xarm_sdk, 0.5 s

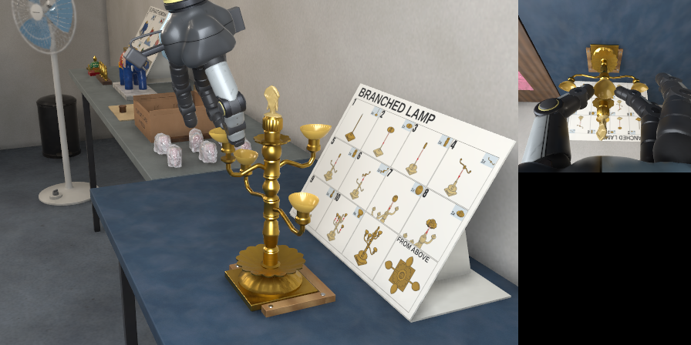R 591 -14 282, 30 0 -95, 2 100 1, 35, tips 0 -30 175, 30 94 176, 0 28 177, -30 96 176. Base. Camera 293 -820 522, 37 86 -34, 92 -39 1
arm.set_servo_cartesian([590.8, -13.9, 281.6, 179.5, 17.3, 178.6])
arm.set_gripper_position(193)
arm.move_thumb(0.0, -30.2, 175.4)
arm.move_index(30.3, 94.4, 176.0)
arm.move_middle(0.0, 27.7, 177.5)
arm.move_ring(-30.3, 95.7, 175.9)
base.move(0.0, 0.0, 0.0)

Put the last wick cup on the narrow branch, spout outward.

arm.set_servo_cartesian([590.8, -14.7, 273.0, 179.4, 17.3, 178.6])
arm.set_gripper_position(109)
arm.move_thumb(0.0, -18.2, 172.4)
arm.move_index(30.3, 94.3, 176.1)
arm.move_middle(0.0, 10.3, 171.7)
arm.move_ring(-30.3, 95.4, 176.0)
